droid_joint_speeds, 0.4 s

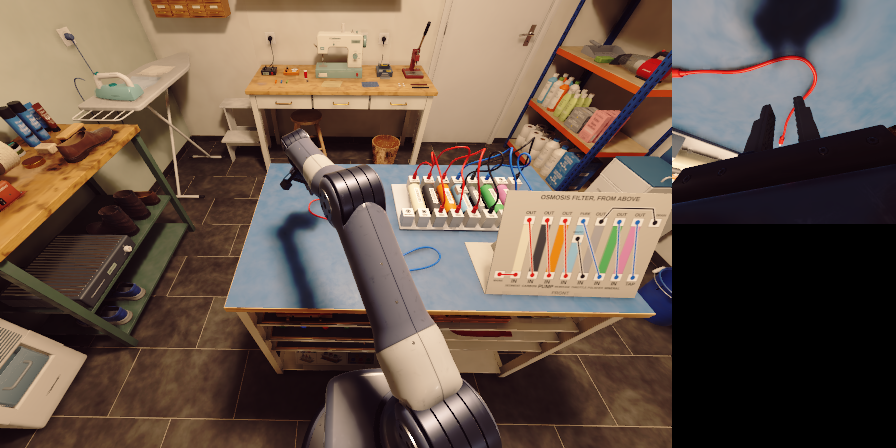R joints -25 66 32 -15 74 54, 703 234 105, 23 -17 -96, 45 89 -5, 25. Torso joints 517. Base. Camera 21 156 692, 68 1 -74, 2 -100 0

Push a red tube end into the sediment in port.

[0.00, -0.10, 0.26, -0.21, 0.10, 0.77, 0.77, 0.000, 0.000, 0.000, 0.000]
